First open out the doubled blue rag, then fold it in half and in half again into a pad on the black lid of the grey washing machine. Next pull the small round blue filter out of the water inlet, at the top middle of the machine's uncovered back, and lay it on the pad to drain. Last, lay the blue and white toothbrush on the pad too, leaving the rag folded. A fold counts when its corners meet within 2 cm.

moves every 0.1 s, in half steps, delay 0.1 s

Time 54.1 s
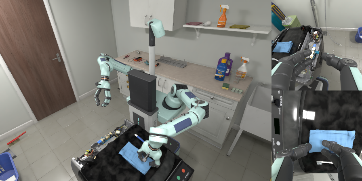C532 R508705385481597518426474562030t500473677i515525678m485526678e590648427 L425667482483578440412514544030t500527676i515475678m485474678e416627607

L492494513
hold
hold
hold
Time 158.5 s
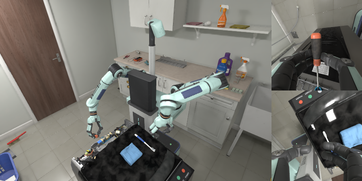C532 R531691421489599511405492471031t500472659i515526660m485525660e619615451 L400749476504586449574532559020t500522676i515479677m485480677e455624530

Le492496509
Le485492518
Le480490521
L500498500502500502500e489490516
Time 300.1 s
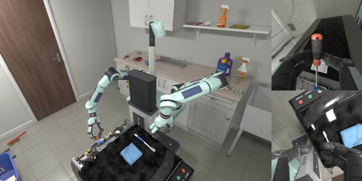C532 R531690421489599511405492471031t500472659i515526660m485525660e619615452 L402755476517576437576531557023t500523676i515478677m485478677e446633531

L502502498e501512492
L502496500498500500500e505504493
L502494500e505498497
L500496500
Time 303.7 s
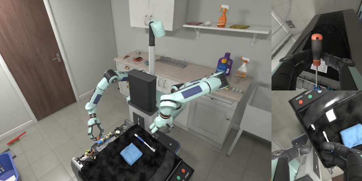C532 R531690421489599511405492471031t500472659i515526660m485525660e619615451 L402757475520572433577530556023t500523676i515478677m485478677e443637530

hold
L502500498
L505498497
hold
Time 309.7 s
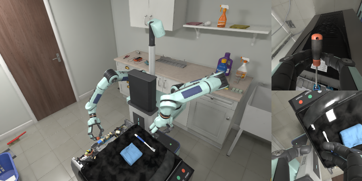C532 R531690421489599511405492471031t500472659i515526660m485525660e619615451 L402756475520572433577530556023t500523676i515478677m485478678e443637531

L498502502
L498504502
L500504502
hold
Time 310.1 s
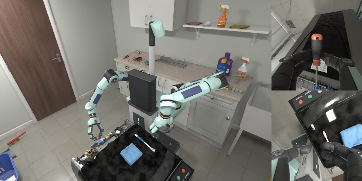C532 R531690421489599511405492471031t500472659i515526660m485525660e619615451 L402756476520572433577530556023t500523676i515478677m485478678e443637531

hold
L500500500
hold
hold
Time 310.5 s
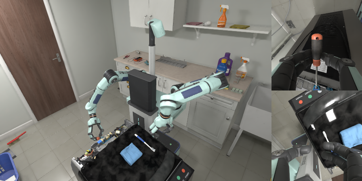C532 R531690421489599511405492471031t500472659i515526660m485525660e619615451 L402757476520572433577530556023t500523676i515478677m485478678e443637531

hold
hold
L502498498
L502496498
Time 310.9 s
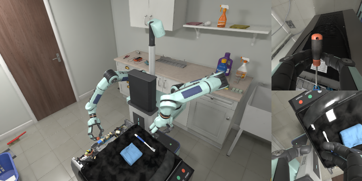C532 R531690421489599511405492471031t500472659i515526660m485525660e619615451 L402757476520572433577530556023t500523676i515478677m485478678e443637531

hold
L500496502
L500496502
hold
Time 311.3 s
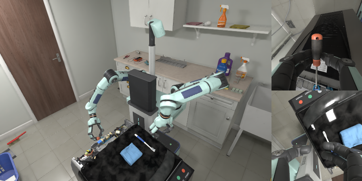C532 R531690421489599511405492471031t500472659i515526660m485525660e619615451 L402756476520572433577530556023t500523676i515478677m485478678e443637531

L500498502
L498498502
hold
hold
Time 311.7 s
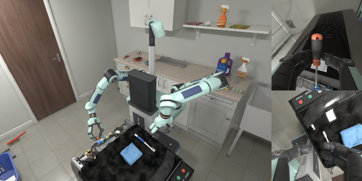C532 R531690421489599511405492471031t500472659i515526660m485525660e619615451 L402756476520572433577530556023t500523676i515478677m485478678e443637531

hold
hold
Lt500485495m500512496
hold
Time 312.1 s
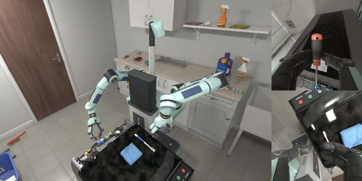C532 R531690421489599511405492471031t500472659i515526660m485525660e619615451 L402756476520572433577530556023t500523676i515478677m485478678e443637531

hold
L500500502
L500502502
L500504502
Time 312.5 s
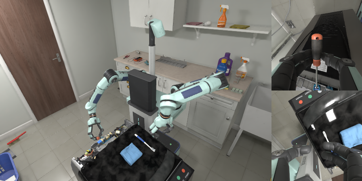C532 R531690421489599511405492471031t500472659i515526660m485525660e619615451 L402756476520572433577530556023t500523676i515478677m485478678e443637531

L498504502
hold
L500500500
hold
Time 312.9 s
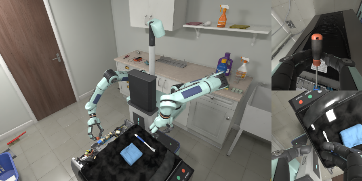C532 R531690421489599511405492471031t500472659i515526660m485525660e619615451 L402757476520572433577530556023t500523676i515478677m485478678e443637531

hold
hold
L500500500
hold
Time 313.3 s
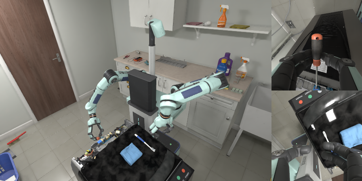C532 R531690421489599511405492471031t500472659i515526660m485525660e619615451 L402757476520572433577530556023t500523676i515478677m485478678e443637531

L500502500
hold
L500500500
hold
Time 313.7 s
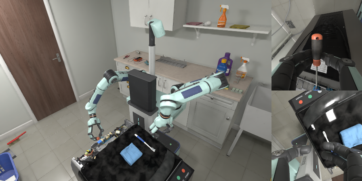C532 R531690421489599511405492471031t500472659i515526660m485525660e619615451 L402757476520572433577530556023t500523676i515478677m485478678e443638531

hold
hold
hold
hold
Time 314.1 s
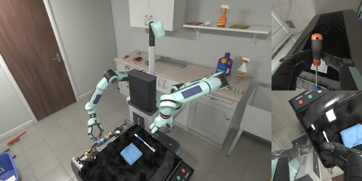C532 R531690421489599511405492471031t500472659i515526660m485525660e619615451 L402757476520572433577530556023t500523676i515478677m485478678e443638531

L498498502
hold
hold
L500500502
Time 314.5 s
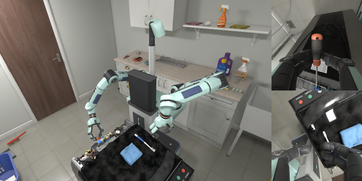C532 R531690421489599511405492471031t500472659i515526660m485525660e619615451 L402757476520572433577530556023t500523676i515478677m485478678e442638531

hold
hold
hold
hold
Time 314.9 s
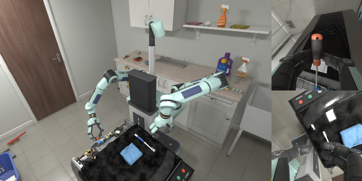C532 R531690421489599511405492471031t500472659i515526660m485525660e619615451 L401757476520572433577530556023t500523676i515478677m485478678e442638531

L497500504
L493500507
L486496512504500503500
L481490517505500505500
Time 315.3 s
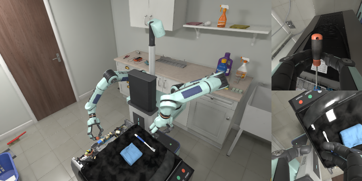C532 R531690421489599511405492471031t500472659i515526660m485525660e619615451 L400757477520572433577530556023t500523676i515478677m485478678e442638531

L478486521507500507500
L476484522508500510500
L468476531510500512500
L462464542512500514500
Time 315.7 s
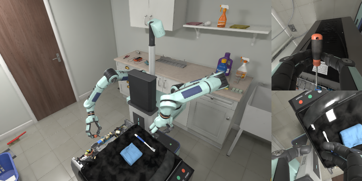C532 R531690421489599511405492471031t500472659i515526660m485525660e619615451 L395754482516577438575532558023t500523676i515478677m485478678e443635531

L462450556516500515500
L464438567518500515500
L473432576520502514500
L479430586521504510500
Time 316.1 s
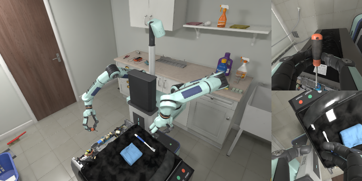C532 R531691421489599511405492471031t500472659i515526660m485525660e619615451 L387743495507584447572533561023t500523676i515478677m485478678e448627533

L486426595521506506500
L490424604522508502500e540450517
L495422609524510500500
L499422611525510498500
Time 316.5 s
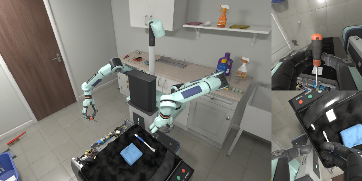C532 R531691421489599511405492471031t500472659i515526660m485525660e619615451 L384728516501592460574527562023t500523676i515478677m485478678e456615537

L499420611525510498500
L499422613525510496500
L501422614523510496500
L503424614523510496500e518476515
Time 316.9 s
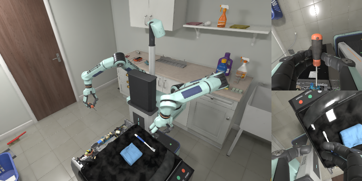C532 R531690421489599511405492471031t500472659i515526660m485525660e619615452 L384711540499597476579516560023t500523676i515478677m485478678e463606542

L509428613521512498500e518480511
L513432612521512498500
L523436614517512497500
L531442615515514496500
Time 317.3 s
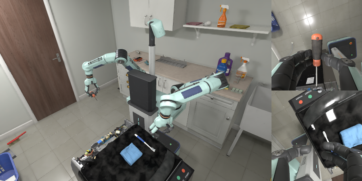C532 R531691421489599511405492471031t500472659i515526660m485525660e619615451 L386696564499599490584507554023t500523676i515478677m485478678e467600546

L537446614513516496500e517480517
L545450613511516496500e518484513
L554456613509516497500
L561460614507518497500
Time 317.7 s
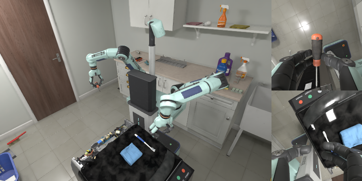C532 R531691421489599511405492471031t500472659i515526660m485525660e619615451 L394685588500600497589502545023t500523676i515478677m485478678e471595550

L568464613504518499500e517482521
L572466612502518498500e511484520
L576468613502520498500e506484523
L576470615502520498500e499486528
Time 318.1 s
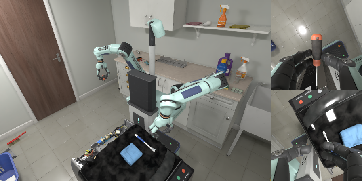C532 R531690421489599511405492471031t500472659i515526660m485525660e619615451 L408678612500600499595501532023t500523676i515478677m485478678e475591556

L578476613502518498500e493488531
L578480611500518498500e488488536
L580484611500518498500e482488544
L580488611502518498500
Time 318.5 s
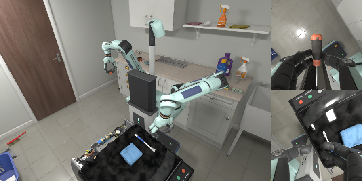C532 R531691421489599511405492471031t500472659i515526660m485525660e619615451 L425673636499600499598501519023t500523676i515478677m485478678e474588563

L582494610502518498500
L584500610502518498500
L585506608502516498500
L585510608502516498500e480490578
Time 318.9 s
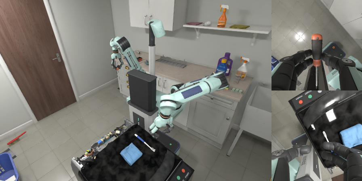C532 R531691421489599511405492471031t500472659i515526660m485525660e619615451 L442672659499600499600501506023t500523676i515478677m485478678e471584576

L587514608502516498500
L589518607502516498500
L589522607502516498500
L589522607502516498500
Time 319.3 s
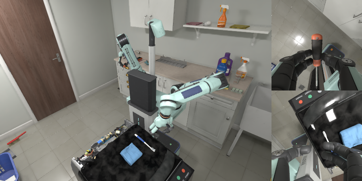C532 R531690421489599511405492471031t500472659i515526660m485525660e619615451 L461676681500600499600500494023t500523676i515478677m485478678e469582594

L589524605502516498500
L589526605504516499500
L590526603506514499500
L592528603506514499500
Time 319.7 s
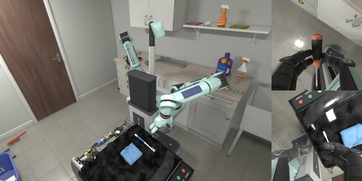C532 R531690421489599511405492471031t500472659i515526660m485525660e619615451 L479682703500600499599500483023t500523676i515478677m485478678e473582618

L592530601506512499500
L592532601509512497500
L590532599509512497500
L590534599509512497500
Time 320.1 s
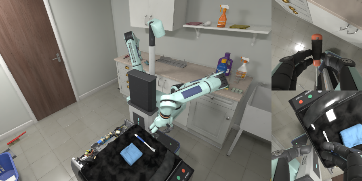C532 R531690421489599511405492471031t500472659i515526660m485525660e619615451 L499688724501600503597500474023t500523676i515478677m485478678e482585639

L592536599511512498500
L593538597513510498500
L593538595513510498500
L593538595511510496500
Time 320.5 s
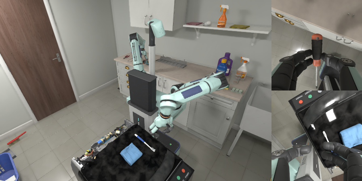C532 R531690421489599511405492471031t500472659i515526660m485525660e619615451 L518697745503600508594500467023t500523676i515478677m485478678e493593657

L593538597511510496500
L593538597513510498500
L593538597513510498500
L593538595513510496500
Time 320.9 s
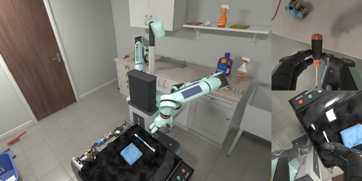C532 R531690421489599511405492471031t500472659i515526660m485525660e619615451 L538705765505599514591501460023t500523676i515478677m485478678e506606673

L586536590513510496500
L577532582511508498500
L569528573511506498500
L558526561509506497500
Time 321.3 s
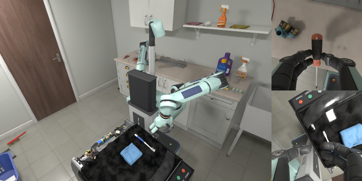C532 R531690421489599511405492471031t500472659i515526660m485525660e619615451 L555713783508598519589502454023t500523676i515478677m485478678e519624686

L548524553508506499500
L540526548506504499500
L532538538504502499500
L522544528504502499500
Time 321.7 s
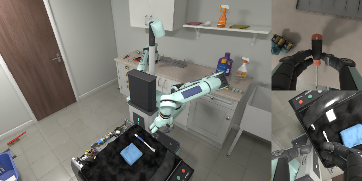C532 R531690421489599511405492471031t500472659i515526660m485525660e619615451 L566719793510597523587503451023t500523676i515478677m485478678e529643693

L511536518
L507522509
hold
hold
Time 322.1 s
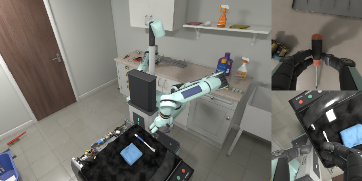C532 R531690421489599511405492471031t500472659i515526660m485525660e619615451 L568726796510597524587503450023t500523676i515478677m485478678e532655696

L500498500
hold
hold
L500504502t500487495i500512496m500511496
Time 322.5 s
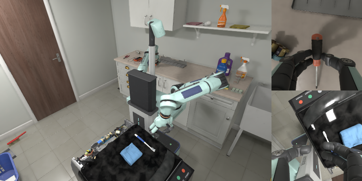C532 R531690421489599511405492471031t500472659i515526660m485525660e619615452 L568726796510597524587503451023t500523676i515478677m485478678e532655696

L500510502t500489496i500510497m500509497
L502516502t500490497i500509497m500508497
L502518502t500491497m500507497
L502516502t500492498m500507498
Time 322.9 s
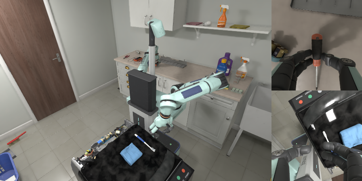C532 R531690421489599511405492471031t500472659i515526660m485525660e619615451 L568729797510597524587503450023t500524676i515477678m485478677e532657696

L500512502i500508498m500506499
L500508502t500492498
L500506502t500492498i500507498m500505499
L500506500
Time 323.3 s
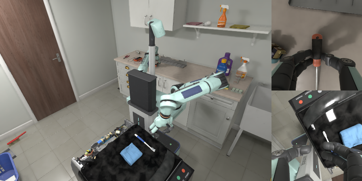C532 R531690421489599511405492471031t500472659i515526660m485525660e619615451 L568731797510597524587503450024t500524677i515478678m485478677e532660696

L500506500
Lt500493497
hold
hold
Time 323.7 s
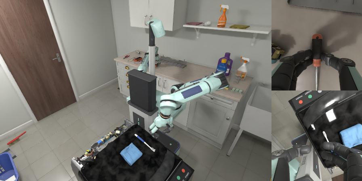C532 R531690421489599511405492471031t500472659i515526660m485525660e619615451 L568732797510597524587503450024t500524677i515478678m485478678e532660696

Lt500496499i500504499m500502499
Lt500500501i500499500m500501500
Lt500501500m500499500
Li500499500
